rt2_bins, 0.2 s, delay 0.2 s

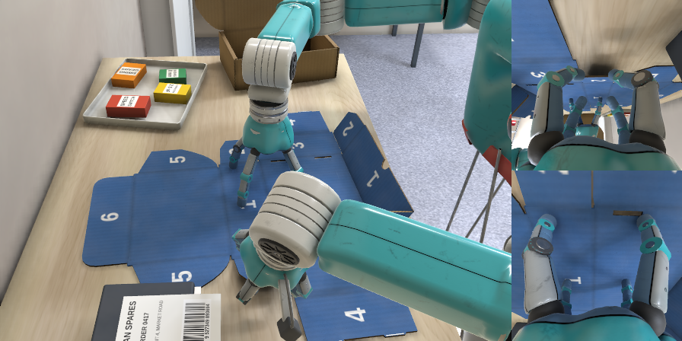R 516 -130 13, 0 0 -100, -66 75 0, 126, tips 0 -72 123, 72 0 123, 0 71 124, -72 0 123. L 574 104 53, -2 -50 -87, 77 54 -33, 48, tips 0 30 123, 31 0 123, 0 -31 123, -30 0 123. Base. Camera 698 552 573, -18 -77 -61, -97 23 0

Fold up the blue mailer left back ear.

0 128 128 128 128 128 128 23 128 128 128 128 128 128 128 128 128 128 128 128 126 115 130 128 128 128 158 128 128 128 128 128 128 128 128 128 128 128 128 128 128 128
